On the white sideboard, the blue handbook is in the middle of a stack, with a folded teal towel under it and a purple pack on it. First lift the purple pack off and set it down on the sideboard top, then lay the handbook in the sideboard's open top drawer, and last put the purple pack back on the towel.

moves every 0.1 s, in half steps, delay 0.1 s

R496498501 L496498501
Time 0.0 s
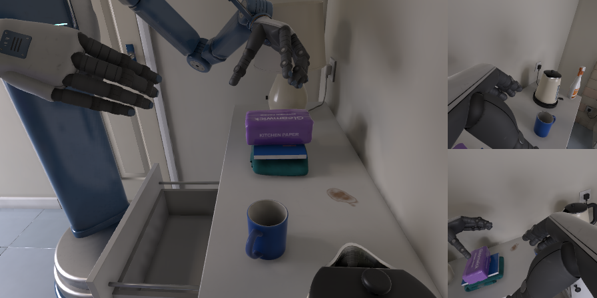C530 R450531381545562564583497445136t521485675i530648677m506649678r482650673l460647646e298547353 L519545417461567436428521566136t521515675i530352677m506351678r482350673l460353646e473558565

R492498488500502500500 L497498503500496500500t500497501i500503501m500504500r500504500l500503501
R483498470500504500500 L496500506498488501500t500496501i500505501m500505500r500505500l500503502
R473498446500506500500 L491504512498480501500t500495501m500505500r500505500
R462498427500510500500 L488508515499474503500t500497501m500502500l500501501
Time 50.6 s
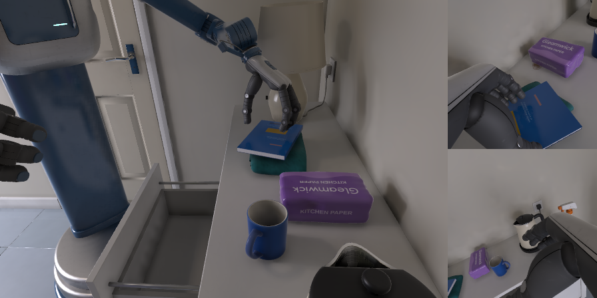C530 R430531333558562553570496429136t521484675i530648677m506649678r482650673l460647646e273536350 L526588447484597481414495551094t521491677i530376678m506375678r483375673l461364651e484535585

Lt500497500i500503500m500504500r500504500l500508503
Ll500507502
Lt500500499i500500499m500501500l500507501
Lt500493500i500504500m500503500
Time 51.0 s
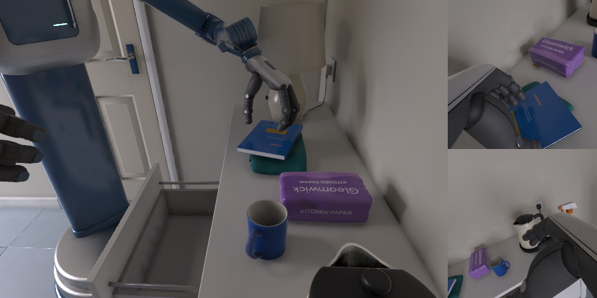C530 R430531333558562553570496429136t521484675i530648677m506649678r482650673l460647646e273536350 L526588447484597481414495551087t521488677i530380678m506380678r483379673l461373655e484535585

Lt500499500i500501500m500501500e490522489
Li500499500e477542483
Li500498500m500499500e469554479
Le466554476
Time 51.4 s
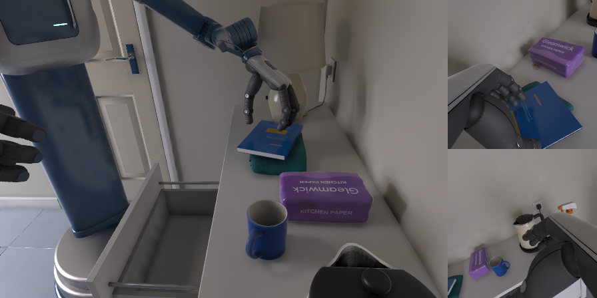C530 R430531333558562553570496429136t521484675i530648677m506649678r482650673l460647646e273536350 L526588447484597481414495551083t521486677i530381678m506381678r483379673l461377655e481539584

Le465554472
Le466552469
Le469548471
Le481532477
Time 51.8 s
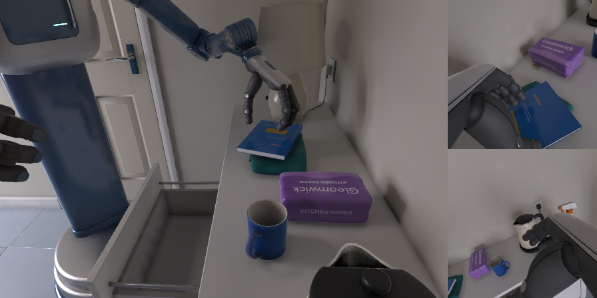C530 R430531333558562553570496429136t521484675i530648677m506649678r482650673l460647646e273536350 L526588447483597481414495551085t521487677i530380678m506381678r483379673l461377655e473550579

hold
L499498503
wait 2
Li500494500m500495500r500494500l502502501
Li499500501m500492501r500492500l502493498
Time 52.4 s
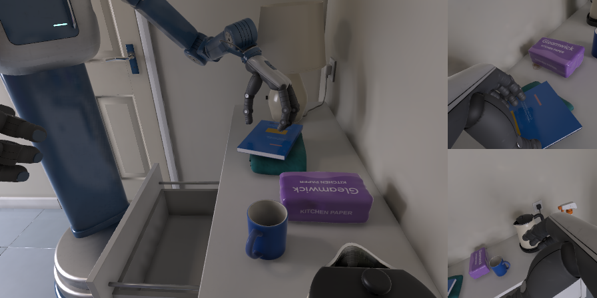C530 R430531333558562553570496429136t521484675i530648677m506649678r482650673l460647646e273536350 L526588447484597481414495551085t521487677i530380678m506381678r483379673l461377655e470553577

Li501492500m501492501r500492500
Li501492499m501492500r499492500l499493498
Li501492499m500492500r499492499l497493498
Li501492499m500492500r499492499l497493498
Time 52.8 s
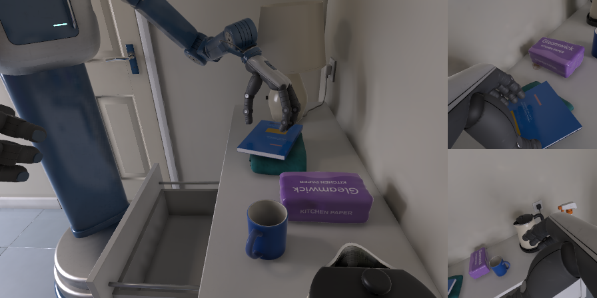C530 R430531333558562553570496429136t521484675i530648677m506649678r482650673l460647646e273536350 L526588447484597481414495551094t521487677i530372678m506371679r482369673l462370653e470553577

Li501492499m500492500r499492499l498493498
Li501492499m500492500r499492499l499494497
Li500492498m500492499r499492498l499497499
Li500492498m500492499r499492498
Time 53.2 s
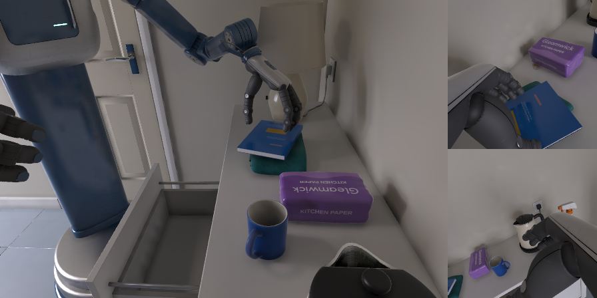C530 R430531333558562553570496429136t521484675i530648677m506649678r482650673l460647646e273536350 L526588447484597481414495551105t521487677i531362677m506360679r481358672l459362651e470553577

Li500492498m500492499r499492498
Li500492498m500492499r500492498l500497499
Li501492498m500492499r500492498l500497499
Li501492497m500492498r500492497l499497499
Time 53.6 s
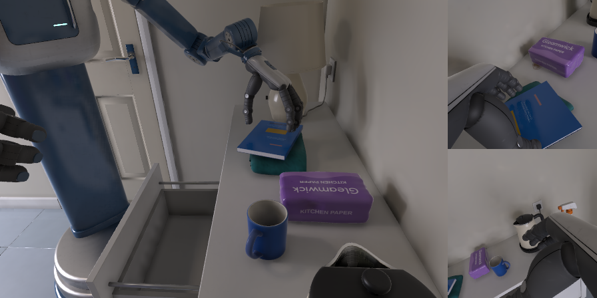C530 R430531333558562553570496429136t521484675i530648677m506649678r482650673l460647646e273536350 L526588447484597481414495551115t521487677i531351674m506349678r480348669l459359649e470553577

Li501492497m500492498r499492497
Li500492497m500492498r499492497l499498499
L497498499i500492497m500492498r499492497l500497499
Li500492497m500492498r499492497
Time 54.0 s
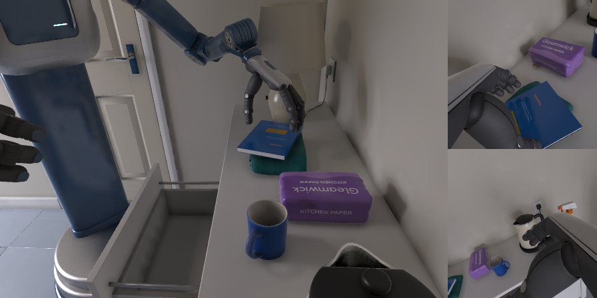C530 R430531333558562553570496429136t521484675i530648677m506649678r482650673l460647646e273536350 L526588447484597481414495551126t521487677i532340671m506339675r479337665l458357648e470553577

Li501492496m500492497r499492496l499498499
Li501492496m500492497r500492496l499498499
L494502506500502500500i501491495m500486494r499489494l498495497
L486508513499508498500r499491495l499495497
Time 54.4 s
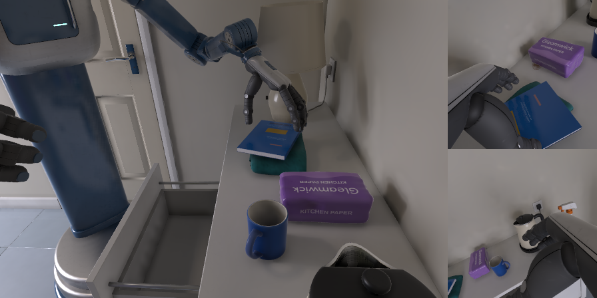C530 R430531333558562553570496429136t521484675i530648677m506649678r482650673l460647646e273536350 L526588447484597481414495551135t521487677i533331667m506330673r478328661l458355647e470554577

L482512515499510496500i500495497m500491497r499493496l499495497
L484512514498508494500i500497498m500494498r500495498l499495497
L487508511499506496500m500495499r500496498l499495497
Lm500495498r500496498l498495497
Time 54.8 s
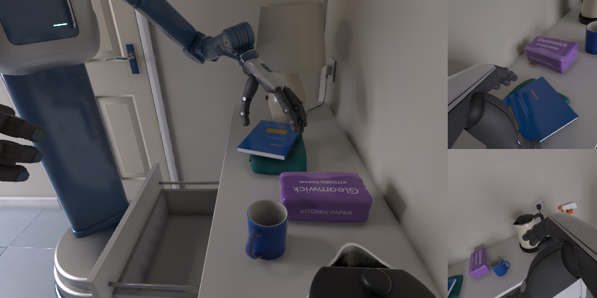C530 R430531333558562553570496429136t521484675i530648677m506649678r482650673l460647646e273536350 L523591450485597481417498556136t521487677i533322662m506314667r477315655l456348643e468552582

Lm500495498r500496498l498495496
Lm500495498r500496498l498495496
L498498501m500495498r500496498
L499502503r500496497
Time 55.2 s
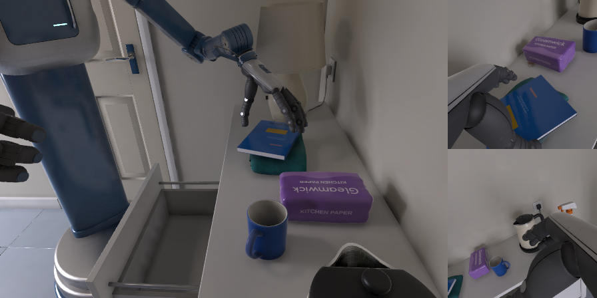C530 R430531333558562553570496429136t521484675i530648677m506649678r482650673l460647646e273536350 L523591450485597481418498557136t521487677i534321661m506308665r477310652l455345641e467552583

L499512503l499495496
L498520501
L496522501l499496496
L498520501l498496496
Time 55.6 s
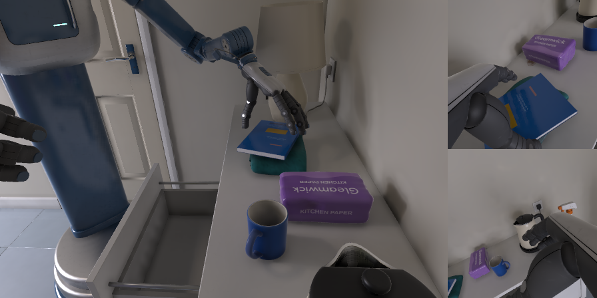C530 R430531333558562553570496429136t521484675i530648677m506649678r482650673l460647646e273536350 L523594450485597481418498557136t521487677i534321661m506304663r477306649l453340637e466553582

L501518497l498496496
L506512494500498500500l498496496
L511504490500494500500l499495496
L514498487500492500500
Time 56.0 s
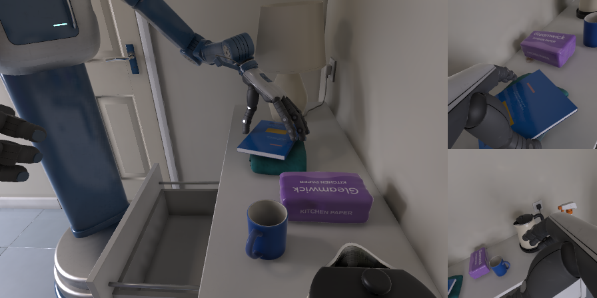C530 R430531333558562553570496429136t521484675i530648677m506649678r482650673l460647646e273536350 L523598449485597481418498557136t521487677i534321661m506304663r477306649l453340637e465554581

L512498485500492500500
L510498486500492500500l499496496
L510498486500492500500l499497497
L510496486499492498500
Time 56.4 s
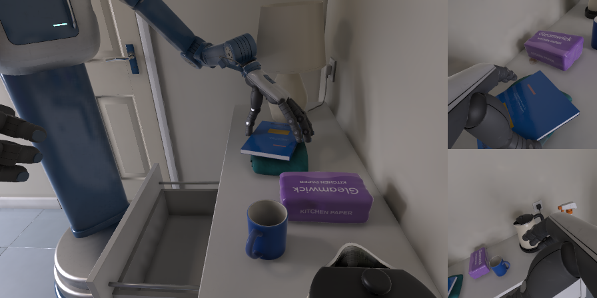C530 R430531333558562553570496429136t521484675i530648677m506649678r482650673l460647646e273536350 L526598446485597481414497552136t521489677i534321661m506304663r477306649l452336633e466557576

L510498486499492498500
L509498484500492500500
L509498484500494500500
L510498486500494500500
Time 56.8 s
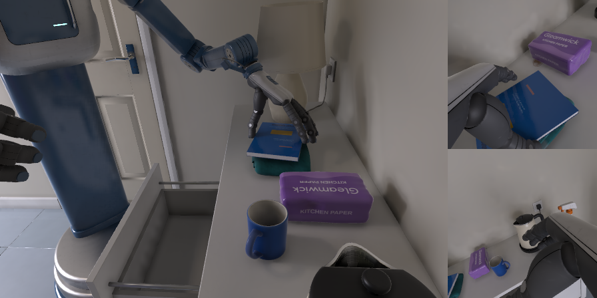C530 R430531333558562553570496429136t521484675i530648677m506649678r482650673l460647646e273536350 L529598443486597480412497547136t521489676i534321661m506304663r477306649l452335633e466560571

L508498487500492500500
L505498490
Ll499498498
L500498500
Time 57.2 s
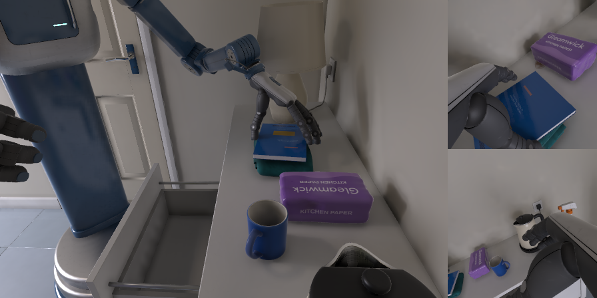C530 R430531333558562553570496429136t521484675i530648677m506649678r482650673l460647646e273536350 L531598440487597480410497543136t521489676i534321661m506304663r477306649l452335632e467562567

hold
hold
L504498501500496500500
L508500499501494502500
L510500499501494502500
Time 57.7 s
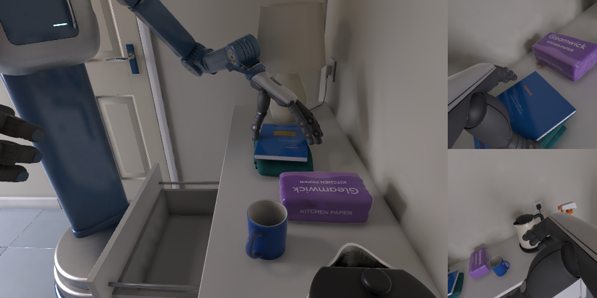C530 R430531333558562553570496429136t521484675i530648677m506649678r482650673l460647646e273536350 L531598440487597479409497542136t521489676i534321661m506304663r477306649l452334632e467562566

L509502497500494500500
L508504499500496500500
L504508501500498500500
L503506501500498500500
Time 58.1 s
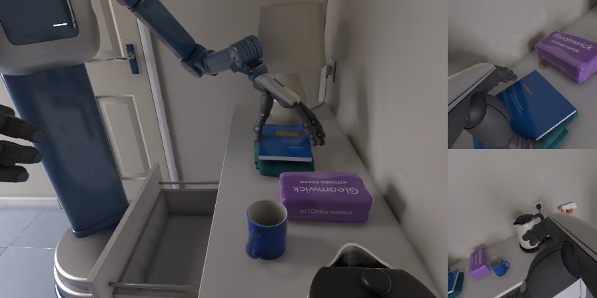C530 R430531333558562553570496429136t521484675i530648677m506649678r482650673l460647646e273536350 L533599439487597479408495538136t521489676i534321661m506304663r477306649l452334632e467563564

hold
hold
Lm500511506r501510508
Lm500516509r503514510
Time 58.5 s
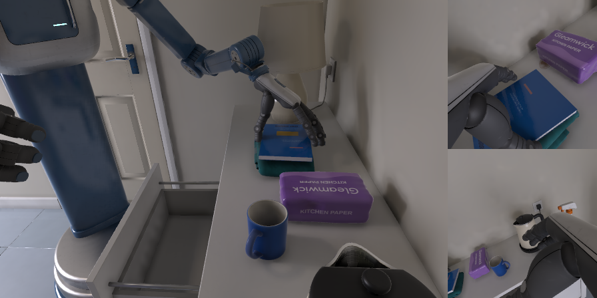C530 R430531333558562553570496429136t521484675i530648677m506649678r482650673l460647646e273536350 L534600439486597479407494537136t521490676i534321661m506305663r477306650l452334632e467563563

Lm499516509r502514510
Lm498517507r500515509
Lm497517507r496516508
Lm497517506r492517508
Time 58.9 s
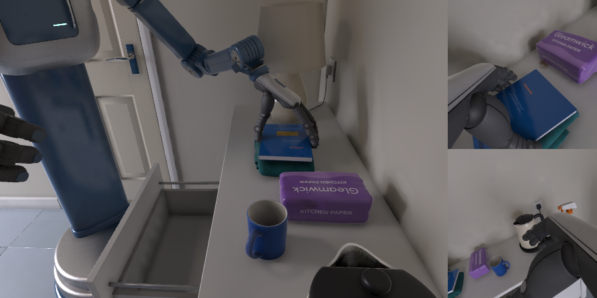C530 R430531333558562553570496429136t521484675i530648677m506649678r482650673l460647646e273536350 L534600439486597480407494537136t521490676i534321661m504327675r479327664l452334632e467563563

Lm499517505r494517507
Lm500517505r495517506
Lm502517505r496517505
Lm503517504r496517505
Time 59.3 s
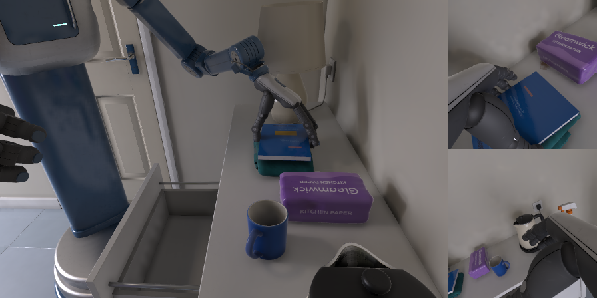C530 R430531333558562553570496429136t521484675i530648677m506649678r482650673l460647646e273536350 L534600439487597479407496537136t523497676i534321661m502335678r471342670l451334632e467563563

Lm504517504r499517504
Lm504517504r501515504
Lt497485501m504517504r502512503
L494500500m503517503r501510503
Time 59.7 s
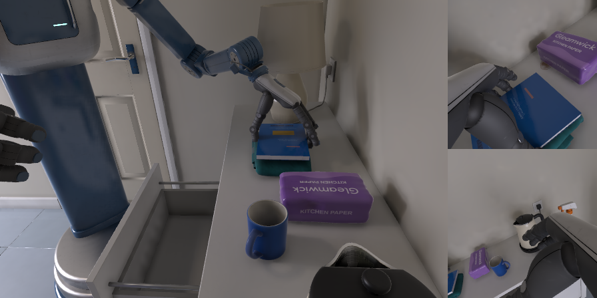C530 R430531333558562553570496429136t521484675i530648677m506649678r482650673l460647646e273536350 L534600439488597479407497537136t524501675i534321661m504340679r469349672l451335632e467563564

L494492500t497483501
L494484502
L498474501
L498468501
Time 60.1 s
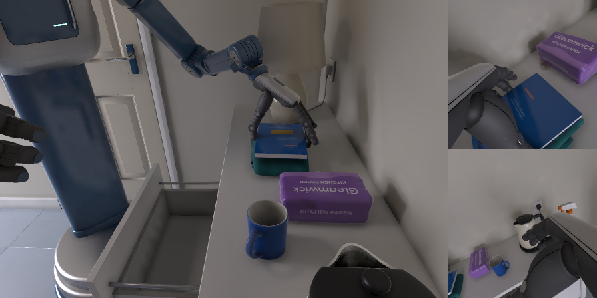C530 R430531333558562553570496429136t521484675i530648677m506649678r482650673l460647646e273536350 L534598439487597479407496537136t524504675i534321661m505343679r469350673l451335632e467563564

L498466501
L499470503
hold
hold
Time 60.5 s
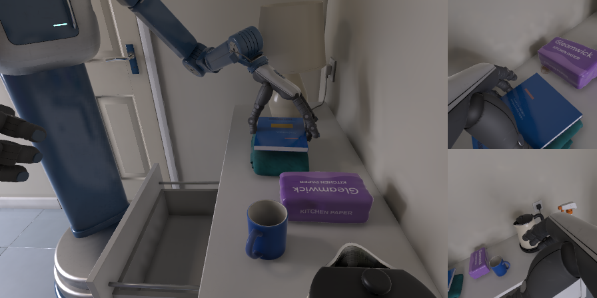C530 R430531333558562553570496429136t521484675i530648677m506649678r482650673l460647646e273536350 L534593439487597479407496537136t524504675i534321661m505343680r469350673l451335632e469562563

hold
hold
L497482499
L492470496
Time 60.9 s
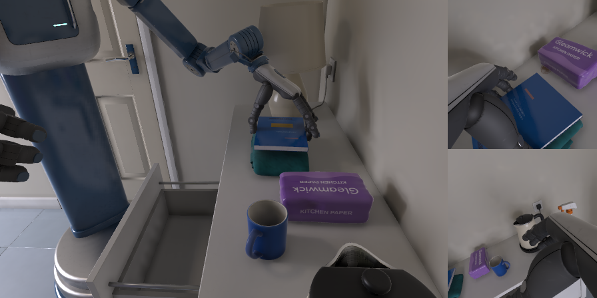C530 R430531333558562553570496429136t521484675i530648677m506649678r482650673l460647646e273536350 L534593439487597479407495537136t524504675i534321661m505343680r469350673l451335632e469562563

L477464489
L461468480
L442478467500498500500
L428488457
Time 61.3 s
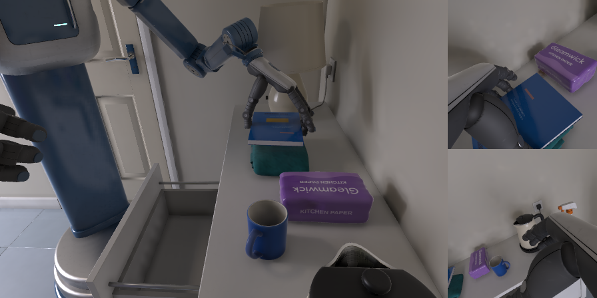C530 R430531333558562553570496429136t521484675i530648677m506649678r482650673l460647646e273536350 L528586436487597479407496536136t524504675i534321661m505343680r469350673l451335632e470562561

L420496452
L417496451500500500500
L415496451500498500500e482526449
L416496453e482524447
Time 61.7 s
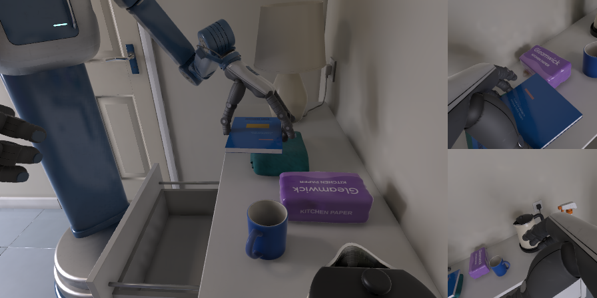C530 R430531333558562553570496429136t521484675i530648677m506649678r482650673l460647646e273536350 L512586425488597478406496535136t524504675i534321661m505343680r469350673l451335632e466568553

L418496452501500502500e480524443
L418496452501500502500e477526440
L416496453e475526439
L416496453501498502500e472524438
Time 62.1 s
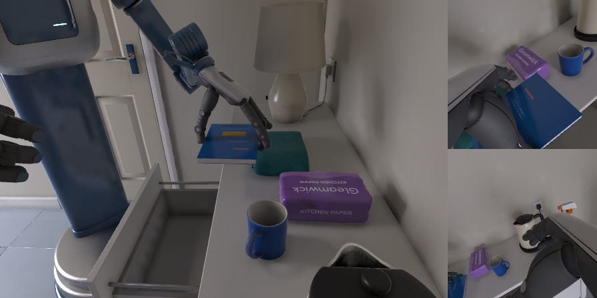C530 R430531333558562553570496429136t521484675i530648677m506649678r482650673l460647646e273536350 L494586415488597478406496533136t524504675i534321661m505343680r469350673l451335632e461574542

L418498452e469522437
L418496452e467520435
L418496452500500500500e467520435
L418496452500498500500e465518436
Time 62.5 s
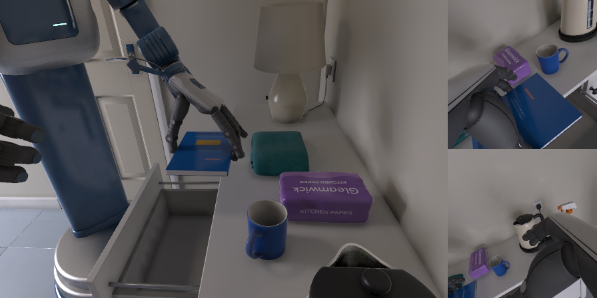C530 R430531333558562553570496429136t521484675i530648677m506649678r482650673l460647646e273535350 L479586406488597479405496532136t524504675i534321661m505343680r469350673l451335632e453579529

L418498452e463514437
L420498454501498502500e462512439
L429510461e464510451
L443520469499500503500e468510469
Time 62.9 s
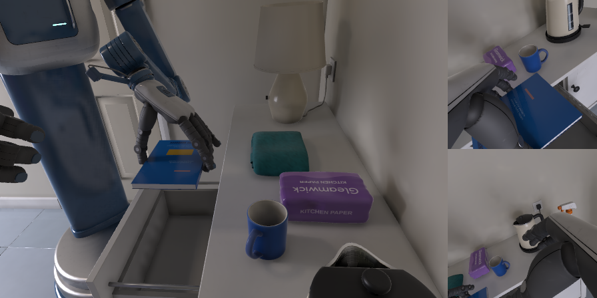C530 R430531332558562553570496429136t521484675i530648677m506649678r482650673l460647646e273535350 L459586394489597478405496530136t524504675i534321661m505343680r469350673l451335632e445582517

L464530483e478508491
L485532493
L496520501
hold
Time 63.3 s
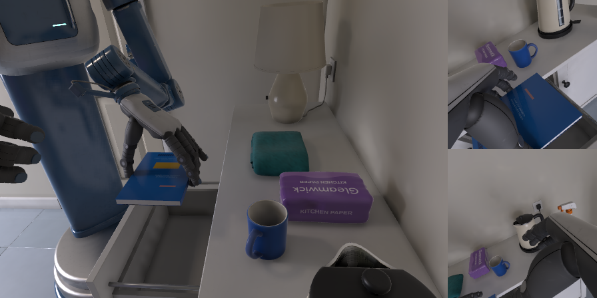C530 R430531333558562553570496429136t521484675i530648677m506649678r482650673l460647646e273536350 L452593390488597478405495530136t524504675i534321661m505343680r469351673l451335632e440584514

hold
hold
hold
hold
L503498503
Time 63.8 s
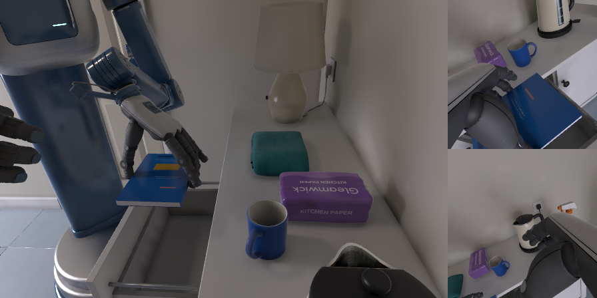C530 R430531332558562553570496429136t521484675i530648677m506649678r482650673l460647646e273536350 L452593390488597478405495530136t524504675i534321661m505343680r469350673l451335632e439584514

L504498505
hold
hold
hold
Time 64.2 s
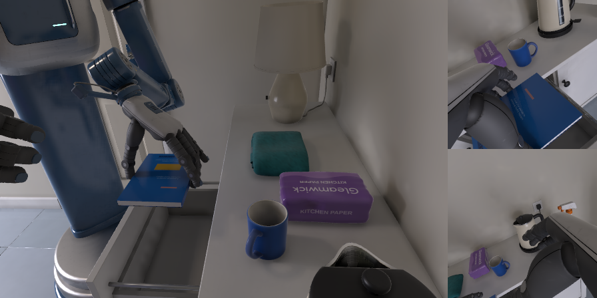C530 R430531333558562553570496429136t521484675i530648677m506649678r482650673l460647646e273536350 L453593390488597478405495530136t524504675i534321661m505343680r469350673l451335632e439584515

L500514506
L501538510
L503562514
L505576515e495502540
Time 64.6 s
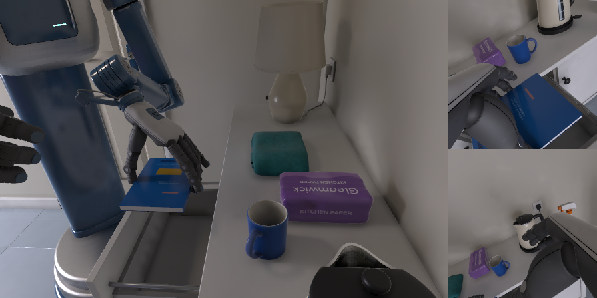C530 R430531332558562553570496429136t521484675i530648677m506649678r482650673l460647646e273536350 L453598391488597478405495530136t524504675i534321661m505343680r469351673l451335632e439584517

L503590516e495500540
L502596512499498498500e491500535
L500598506e488502525
L501598504e489502518
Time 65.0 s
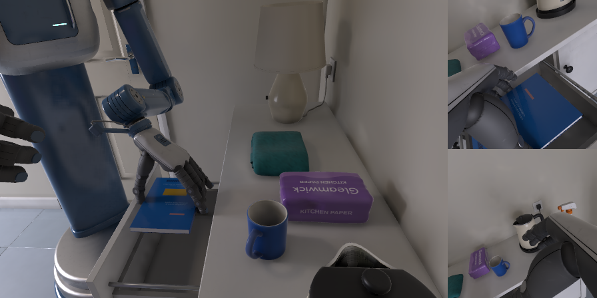C530 R430531333558562553570496429136t521484675i530648677m506649678r482650673l460647646e273536350 L453616393488597478405495530136t524504675i534321661m505343680r469351673l451335632e437585526

L508596504
L518594502
L532590501
L544584499499500498500e515496495
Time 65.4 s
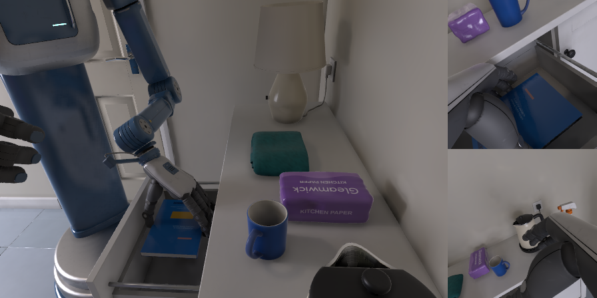C530 R430531332558562553570496429136t521484675i530648677m506649678r482650673l460647646e273536350 L456640393488597479405495530136t524504675i534321661m505343680r469351673l451335632e435585529

L549574500499500496500e520496491
L544566499498500494500e511498488
L527558499497498491500e498502488
L515548499498498488500
